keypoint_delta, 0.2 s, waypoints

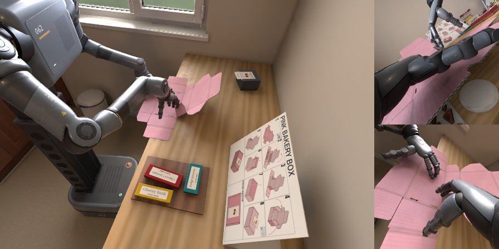R -83 696 726, -6 99 -13, 42 14 90, 96, tips 17 -11 122, 29 104 124, 6 106 125, -18 105 121. L -113 773 900, 44 84 -31, -68 54 50, 87, tips 124 -4 34, 29 -107 123, 6 -108 124, -18 -107 121. Base. Camera 1605, 3 74 67, 100 -3 0

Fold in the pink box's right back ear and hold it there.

R500444500524507531479495478t500519501i498480501m500479500r502478500 L502509499500493498483516511t500500500i499506502m500513502 B500500500
